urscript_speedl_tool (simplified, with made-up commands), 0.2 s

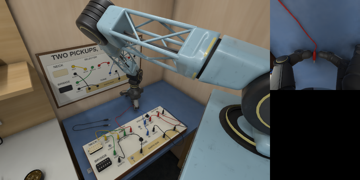R 5 721 791, 0 100 1, -26 -1 96, 18, tips 0 -22 157, 30 125 157, 0 19 159, -30 125 157. Base. Camera 724, 1 59 81, 100 -2 0

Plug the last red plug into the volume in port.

speedl(in_tool([0.000, 0.000, 0.000, 0.00, 0.00, 0.00]), a=5)
rq_move(238)
set_thumb([0.000, 0.022, 0.001])
set_index([0.000, 0.000, 0.000])
set_middle([0.000, -0.019, 0.003])
set_ring([0.000, 0.000, 0.000])
set_base([0.000, 0.000, 0.00])
